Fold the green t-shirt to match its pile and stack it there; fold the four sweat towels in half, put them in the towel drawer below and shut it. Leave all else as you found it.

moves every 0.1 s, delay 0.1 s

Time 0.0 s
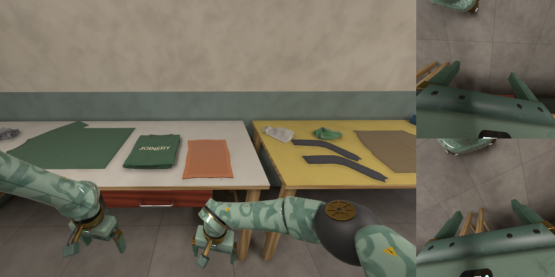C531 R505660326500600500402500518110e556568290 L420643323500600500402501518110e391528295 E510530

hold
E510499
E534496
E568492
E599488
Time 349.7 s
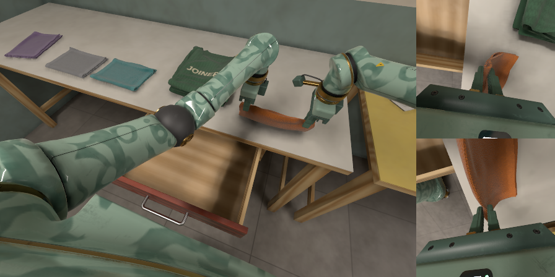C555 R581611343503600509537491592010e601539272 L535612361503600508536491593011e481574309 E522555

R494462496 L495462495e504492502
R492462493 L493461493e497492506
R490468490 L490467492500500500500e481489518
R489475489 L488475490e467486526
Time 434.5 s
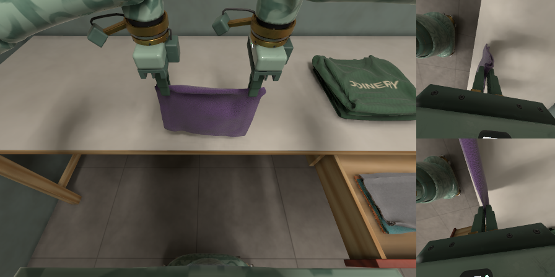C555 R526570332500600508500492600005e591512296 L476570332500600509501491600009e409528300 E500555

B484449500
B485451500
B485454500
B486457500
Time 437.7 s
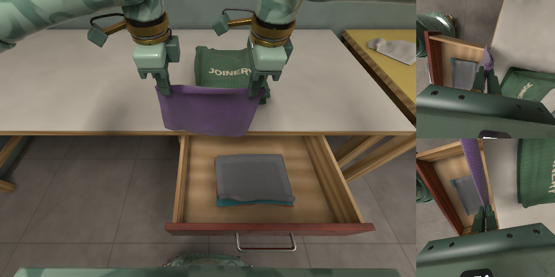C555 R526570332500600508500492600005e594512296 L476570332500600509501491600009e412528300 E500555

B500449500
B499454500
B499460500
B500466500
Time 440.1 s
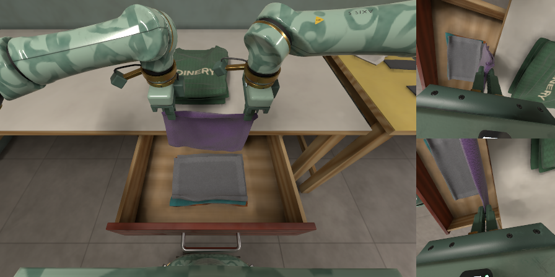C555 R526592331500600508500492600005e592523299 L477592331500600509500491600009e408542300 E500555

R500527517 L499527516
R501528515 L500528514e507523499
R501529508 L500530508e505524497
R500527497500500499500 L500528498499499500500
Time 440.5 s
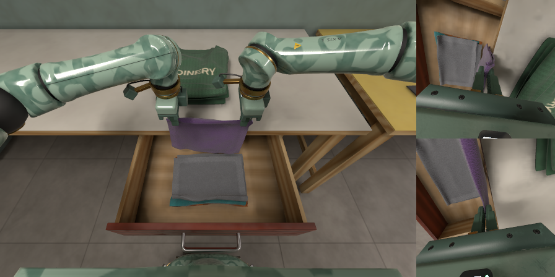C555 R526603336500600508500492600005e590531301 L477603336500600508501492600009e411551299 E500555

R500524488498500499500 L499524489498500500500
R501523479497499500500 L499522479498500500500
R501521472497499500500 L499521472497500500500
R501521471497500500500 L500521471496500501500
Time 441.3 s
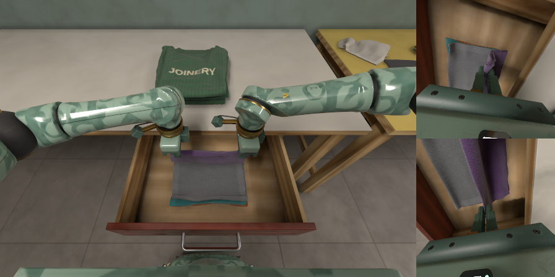C555 R526625320500600500500500600005e591543300 L477625320500600500500500600009e408564294 E500555

R501521475496500500500 L500522475496500500500
R501522475496500500500 L499521475496500500500
R500522475496500499500 L499521475496500500500
R500521476496499499500 L499522475496500500500
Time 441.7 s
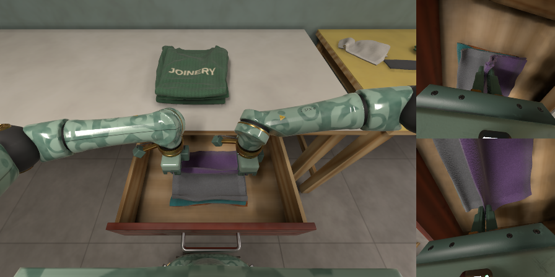C555 R526634309500600494500506600005e591550299 L477634309500600494500506600008e407570291 E500555

R500521476496499500500 L499521477497500500500
R501517480497500500500 L500517481497500501500
R501511486498500500500 L500511486
R500505494 L500505493499500500500
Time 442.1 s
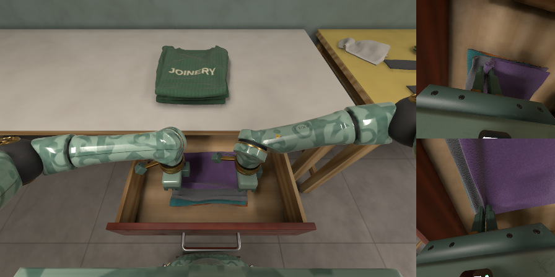C555 R526644299500599489500511599005e590556298 L477644299500599488500512599008e407575287 E500555

R500501498
L499500500
hold
R500499499500501500540 L500499499500501500539
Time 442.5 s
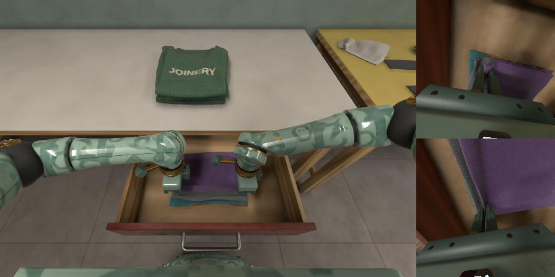C555 R526645298500599488500512599005e590558297 L477645298500599488500512599008e407576287 E500555

R500497494501501500540 L500496494502501500500
R500495490503500500535 L500494490503500500500
R500495493 L500496493
L500498497501500500500
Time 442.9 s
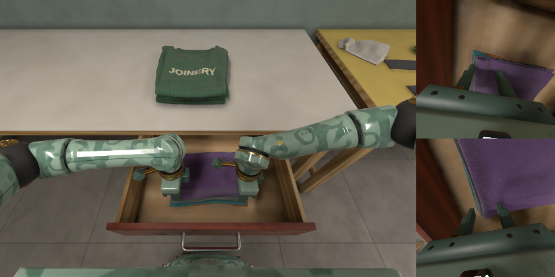C555 R526644296500600491500509600048e591557297 L477644296500600490500510600047e406576286 E500555

hold
hold
hold
L500500500
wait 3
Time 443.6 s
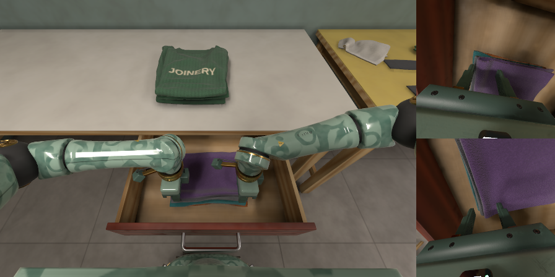C555 R526643295500600491500509600048e591557297 L477643295500600491500509600047e405576286 E500555

hold
hold
R501500500 L501500499
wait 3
R500489499501500500500 L500489500
R500478499 L500478500501500500500
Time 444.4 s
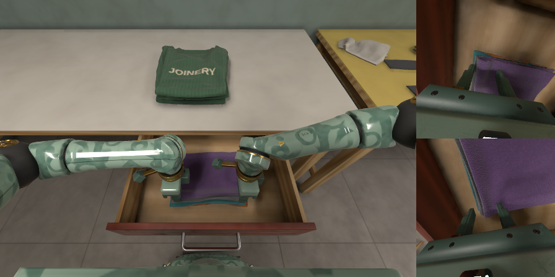C555 R527643296500600491500509600048e592557297 L477643295500600491500509600047e406576286 E500555

R500468500502500500500 L500468500502500501500e497485507
R500462503503500500500 L501462502503500501500
R500460510504500499500 L501460510504500500500
R500463515504500499500 L500462516504500500500
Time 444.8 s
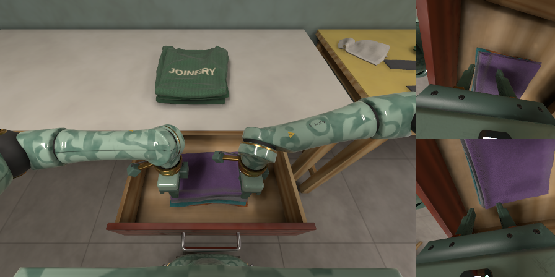C555 R527631296499600495500505600048e594549298 L477631296500600494500506600047e404570290 E500555

R499471516503500500500 L500470517503500500500
R500481514502500500500 L501480514502500500500
R500490508 L501490507
R500497502501500500500 L500497502501500500500
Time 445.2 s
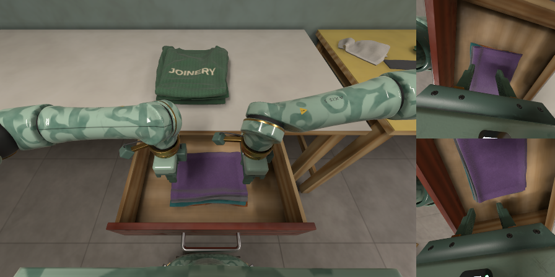C555 R526619302500600499500501600048e595540298 L477619302500600499500501600047e404561294 E500555

hold
hold
B499499500
B496496500
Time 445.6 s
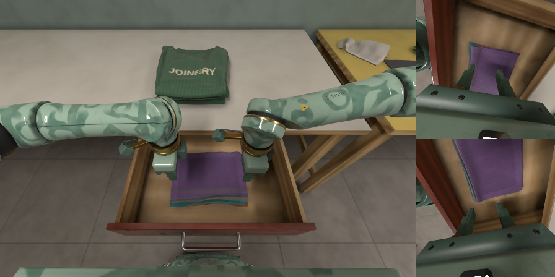C555 R527617303500600500500500600048e595540298 L477617303500600500500500600047e404560294 E500555

B488491500
B479484500
B472478500
B466474501
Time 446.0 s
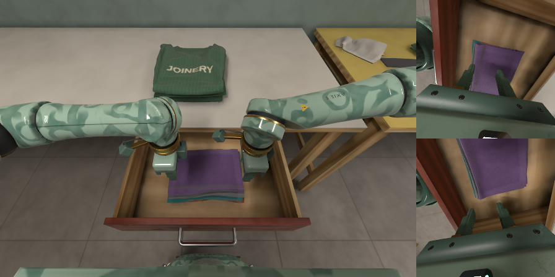C555 R527617303500600500500500600048e597540296 L477617303500600500500500600047e406560291 E500555

B461471501
R500499499 B458468501
B457467501
B458468500
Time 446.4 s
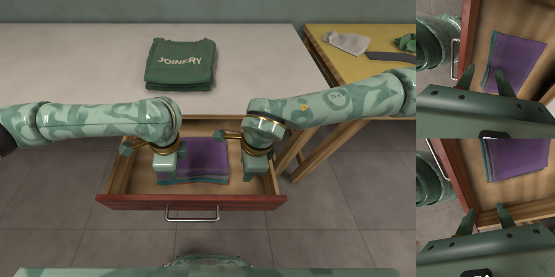C555 R527617303500600500500500600048e595540298 L477617303500600500500500600047e404560294 E500555

B460470500
B465473501
B471478501
B478483500
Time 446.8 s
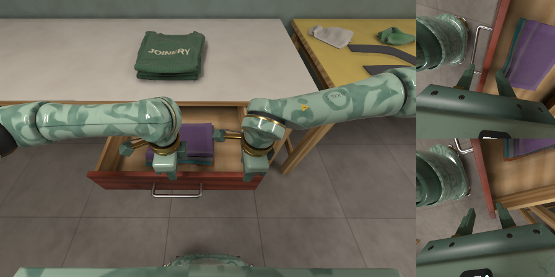C555 R526617303500600500500500600048e595540299 L477617303500600500500500600047e404560294 E500555

B485489500
hold
hold
hold
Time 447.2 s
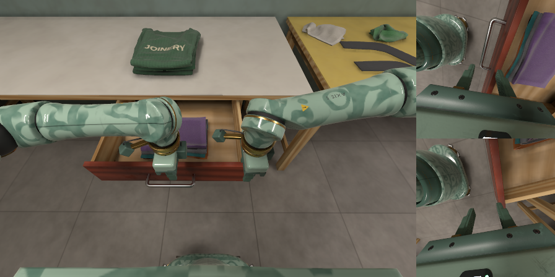C555 R526617303500600500500500600048e595540299 L477617303500600500500500600047e404560294 E500555

hold
hold
hold
hold
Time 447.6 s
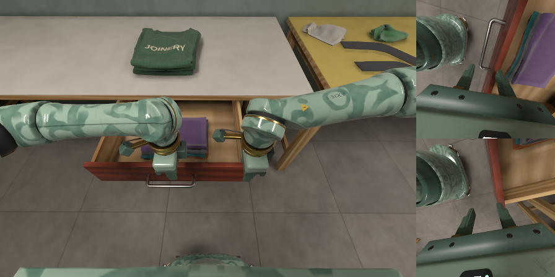C555 R527617303500600500500500600048e595540299 L477617303500600500500500600047e404560294 E500555

R503498499 L496504496504500500496
R507496498 L492508491509500500500
R510494497 L489512488513501501500
R511493496 L487515486515501501500
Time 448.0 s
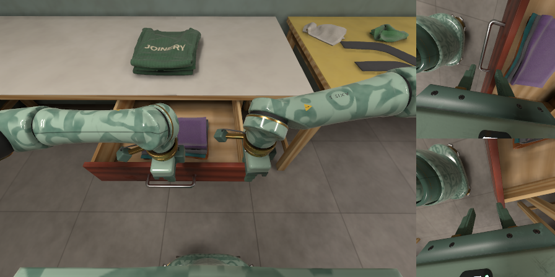C555 R528616303500600500500500600048e597539298 L475619302500600507500493600043e402562292 E500555

R513493496 L487516487517500500500
R513493496 L488515489517500500500
R513493496 L491515492517501501500
R514493497 L494515495517501501500
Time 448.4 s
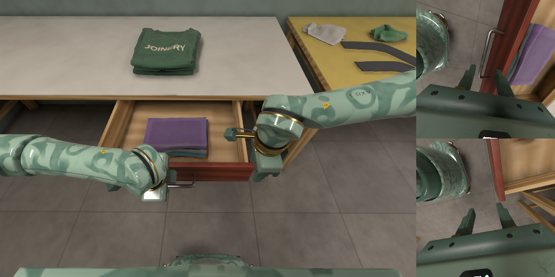C555 R533614302500600500500500600048e602537295 L470625297500596528500472596043e397568285 E500555

R514494497 L496514497518500500500
R514494497 L497513498518500500500
R514494497 L498512498517501500500
R514495497 L498512499517501501500
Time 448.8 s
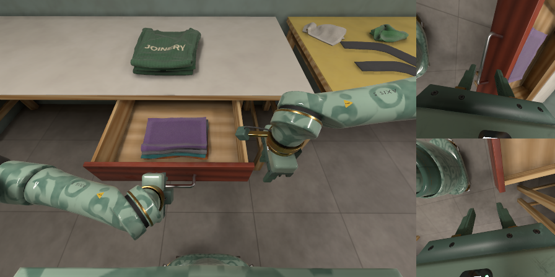C555 R539611300500600500500500600048e608535291 L468632295500584554500446584043e396578279 E500555

R515495497 L498512500518500501500
R515495497 L498511500518500500500
R515495497 L499511500517501500500
R514496497 L499510501516501500500e508512494
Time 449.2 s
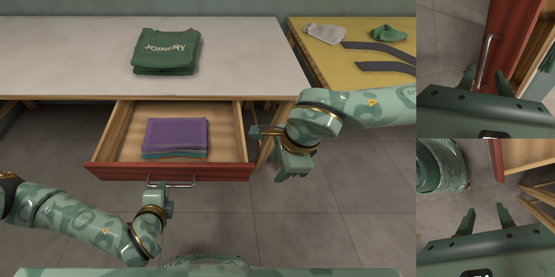C555 R546609299500600500500500600048e614533285 L467637295500567574500426567043e398585273 E500555

R511497498 L500508501513501500500e508509496
R508497499 L500505501509500500500e505507496
R504498499 L499502500505500500500
hold
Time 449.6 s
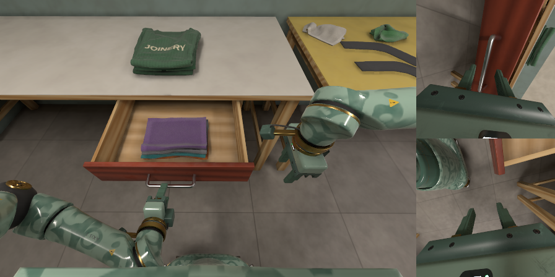C555 R551607299500600500500500600048e618532281 L467641295500552585501415552043e401590270 E500555

hold
hold
hold
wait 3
L499504507
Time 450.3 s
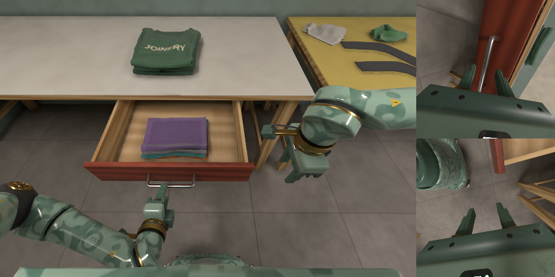C555 R551607298500600500500500600048e618532281 L467641295500550587500413550043e401590270 E500555

L499508515
L500510518
L500509518
L500509517e506494511
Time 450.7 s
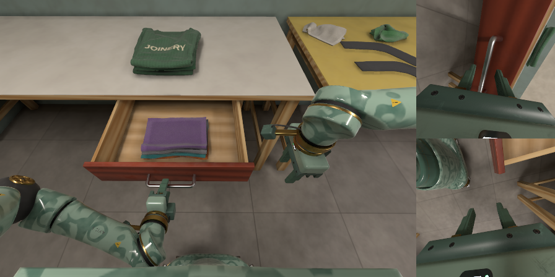C555 R551607298500600500500500600048e618532281 L467645301500550587501413550043e402588273 E500555

L500509516e506494511
L500505510e504497506
L499501503e501499502
hold
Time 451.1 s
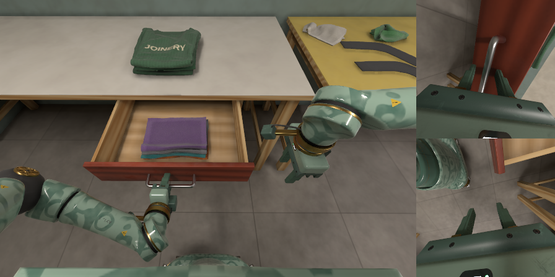C555 R551607298500600500500500600048e618532281 L467648307501550587501413550043e404586277 E500555

hold
L500500500500500500460
L500500500500500500460
L500500500500500500461
hold
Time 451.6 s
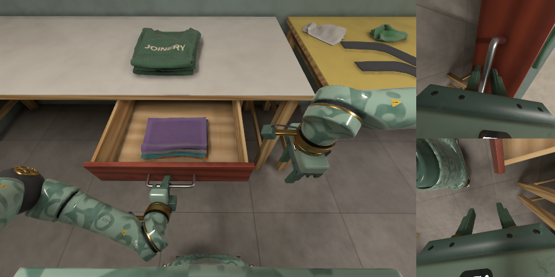C555 R551607298500600500500500600048e618532281 L467648307501550586500414550011e404586277 E500555

hold
hold
L500498506
L500498513
L500498523
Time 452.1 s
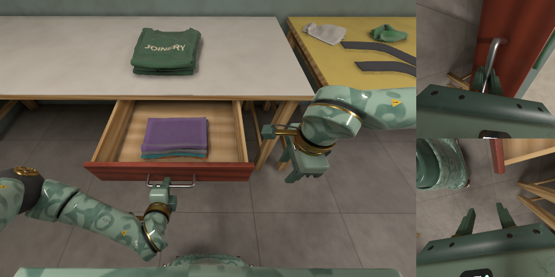C555 R551607298500600500500500600048e618532281 L467648307501551586500414551012e404586277 E500555

L500498529501500501500
L500498531e506487515
L500497530e506486515
L500497530e505488513
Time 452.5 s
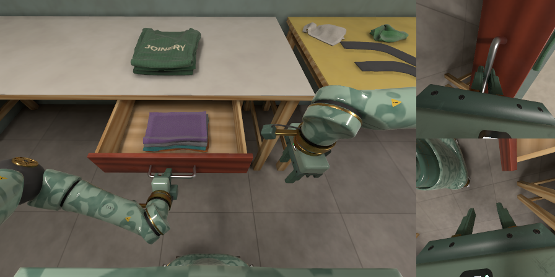C555 R551607298500600500500500600048e618532281 L467648317501550586500414551012e405582282 E500555

L500497530e505489512
L500497530e506489511
L499497530e506489511
L499497530e507490511
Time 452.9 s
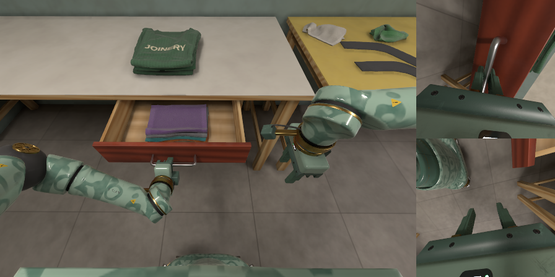C555 R551607298500600500500500600048e618532281 L467648328501551586500414551012e407578286 E500555

L499497530e507490510
L499497530e508491509
L499497530501499501500e508491509
L499496529e508492508
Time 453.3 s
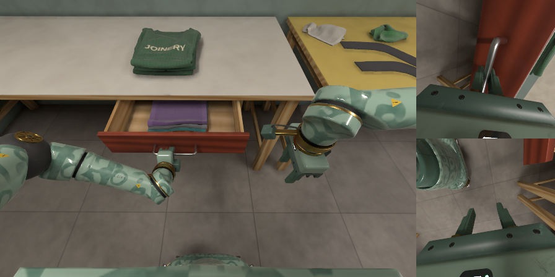C555 R551607298500600500500500600048e618532281 L467649339501551586500414551012e410574290 E500555

L499496530e508492508
L499496530e509492508
L499496530e509493507
L499496529e510493507
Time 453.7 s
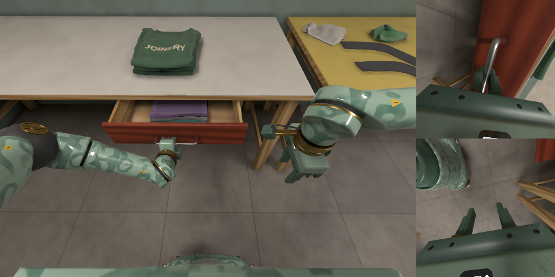C555 R551607298500600500500500600048e618532281 L468649349501551586500414551012e414571294 E500555

L499496529
L499495530501500500500
L499495530e507502501
L498495529
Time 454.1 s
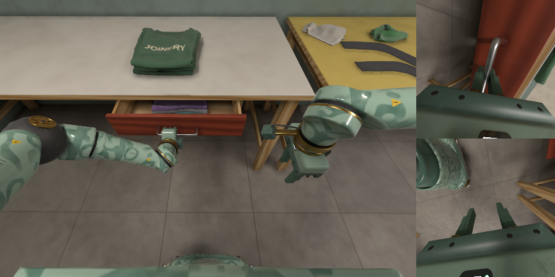C555 R551607298500600500500500600048e618532281 L468649360501551586500414551012e418569296 E500555

L498495528
L498495529
L498495529
L498495523
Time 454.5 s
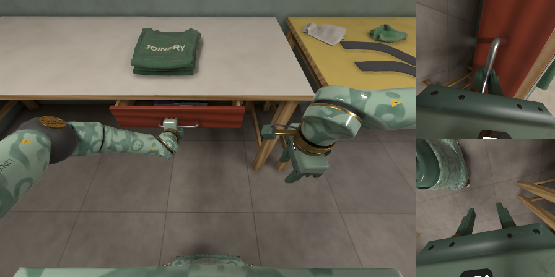C555 R551607299500600500500500600048e618532281 L468649373501551586500414551012e423570297 E500555

L498494517
L498494510
L498494506
hold
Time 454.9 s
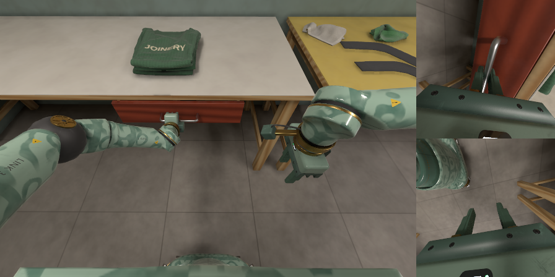C555 R551607298500600500500500600048e618532281 L468649379501551586500414551012e426571297 E500555

hold
L498494508
L498494511
L498494513
L498494513
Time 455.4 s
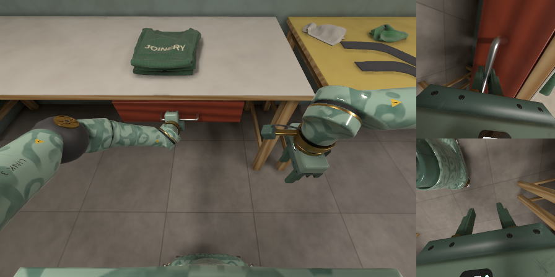C555 R551607298500600500500500600048e618532281 L468649381501551586500414551012e428571297 E500555

L498494512
L498494511
hold
hold
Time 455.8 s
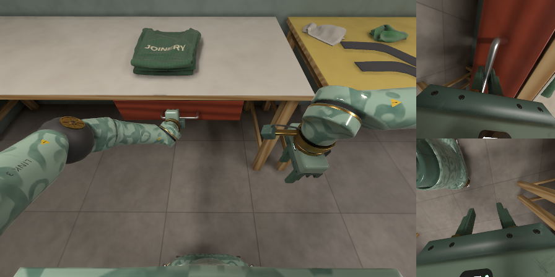C555 R551607299500600500500500600048e618532281 L468649384501551586500414551012e430572298 E500555

L498494508
hold
L498494508502499501532
L498495507
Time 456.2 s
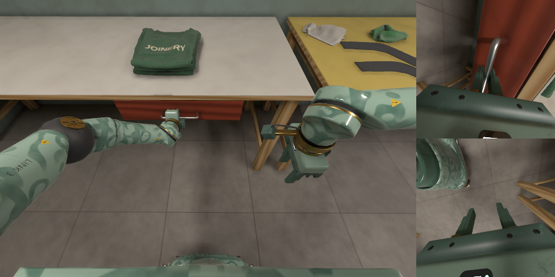C555 R551607299500600500500500600048e618532281 L468649384501551586500414551012e430572298 E500555

L500500500500500500500
hold
hold
L500496504501500500487
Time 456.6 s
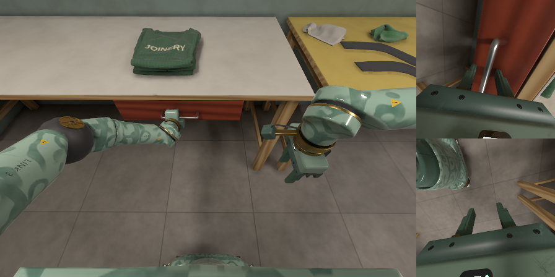C555 R551607298500600500500500600048e618532281 L468649384501551586500414551042e430572297 E500555

hold
hold
L500497495
L500493487
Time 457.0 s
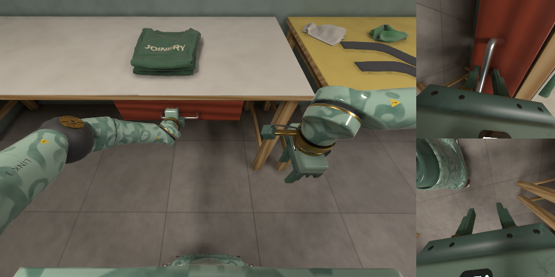C555 R551607299500600500500500600048e618532281 L468648384501550586500414550029e430571298 E500555

L500490481
L500488479
L500488479
L501489481
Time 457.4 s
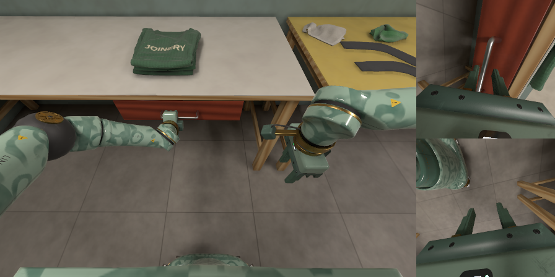C555 R551607298500600500500500600048e618532281 L467644376501550586500414550029e422568297 E500555

L501492486e491495500
L500496493e498496501
hold
hold
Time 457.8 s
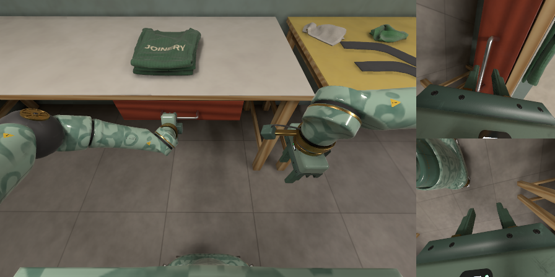C555 R551607299500600500500500600048e618532281 L467641372501550586500414550029e418566297 E500555

hold
hold
L499494490498500500540
L497488479494500500540
L495483470491499500533
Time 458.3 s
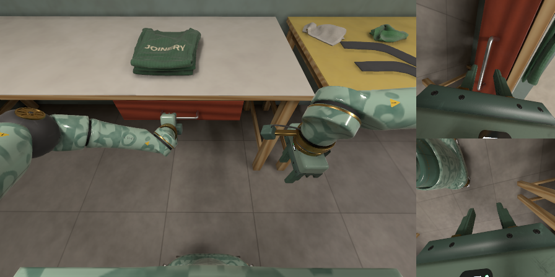C555 R551608298500600500500500600048e618532281 L467640369501552585500415552052e416565297 E500555

L494480463489499500500e474477498
L493479459488500500500e474475497
L493480458487500500500e476476495
L492481458485500500500e478477493
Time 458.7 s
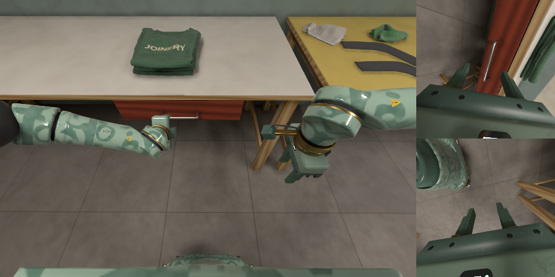C555 R551607298500600500500500600048e618532281 L464631352501566576500424566070e405556296 E500555

L491481457484500500500e479476493
L489482456483500499500e479475491
L487484456481500500500
L484484456481500500500
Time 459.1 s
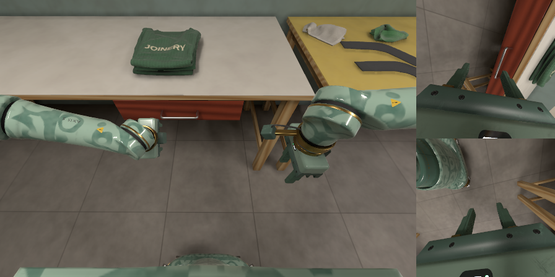C555 R551607298500600500500500600048e618532281 L459623334501582558500442582070e395546292 E500555

L483485458482499500500
L486488466485499500500
L490491476489500500500
L495495487
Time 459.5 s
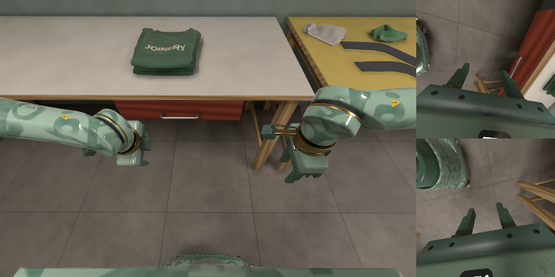C555 R551607299500600500500500600048e618532281 L452617318500593537500463593070e387537286 E500555

L498499495498500500500
L500500499
hold
hold
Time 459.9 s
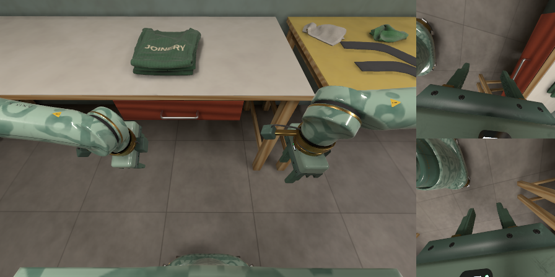C555 R551607298500600500500500600048e618532281 L451617316500594534500466594070e385536285 E500555

hold
hold
hold
hold
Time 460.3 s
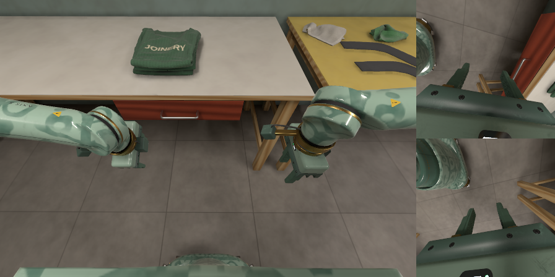C555 R551607298500600500500500600048e618532281 L452617317500594534500466594070e385536285 E500555

hold
hold
hold
hold
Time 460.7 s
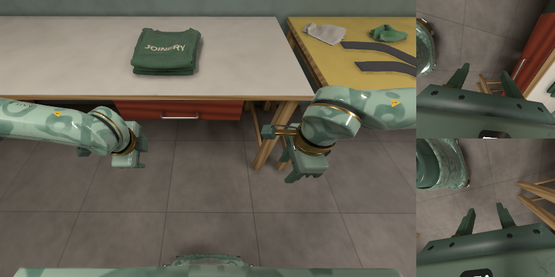C555 R551607298500600500500500600048e618532281 L452617317500594534500466594070e385536285 E500555

done
